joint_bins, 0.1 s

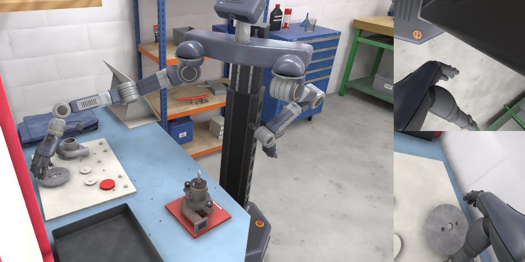R joints 63 67 -63 36 81 -58 -48, 568 -579 64, 2 -3 -100, 99 14 2, 96, tips 15 -25 116, 21 119 117, 4 120 117, -12 119 114, -28 116 93. L joints -17 -63 -17 120 0 -103 0, -147 184 9, -91 39 -14, -2 29 96, 96, tips 15 12 123, 21 -106 124, 4 -106 125, -13 -107 122, -28 -104 102. Torso joints 535. Base. Camera 1289 372 869, -79 -35 -50, -42 91 3

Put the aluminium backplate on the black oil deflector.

127 127 125 125 131 132 125 255 128 128 128 128 128 128 128 128 128 128 128 128 128 128 128 128 128 128 128 128 128 128 255 128 128 128 128 128 128 128 128 128 128 128 128 128 128 128 128 128 128 128
